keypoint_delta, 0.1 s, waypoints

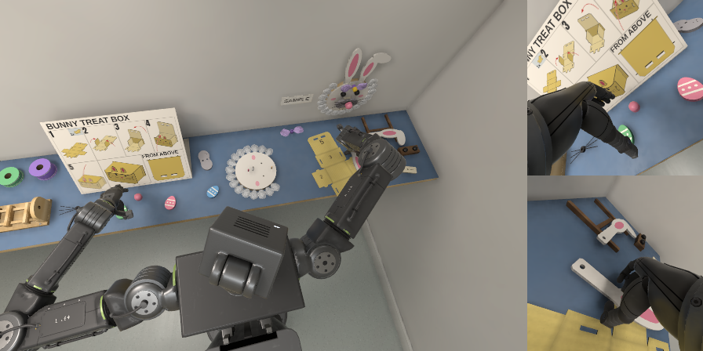R 467 1011 568, 0 100 0, 98 0 19, 23, tips 14 15 91, 14 64 91, 5 37 63, -9 34 56, -18 33 50. L -424 919 288, 0 100 0, 21 0 -98, 81, tips 13 10 103, 18 -89 104, 3 -90 105, -11 -90 102, -24 -88 86. Base. Camera 1019, 6 91 41, 100 -7 0

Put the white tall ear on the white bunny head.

R499506500496499499505499501t499499500i499500500m500500500r500500500l500500500 L500500500500500500500500500 B500500500
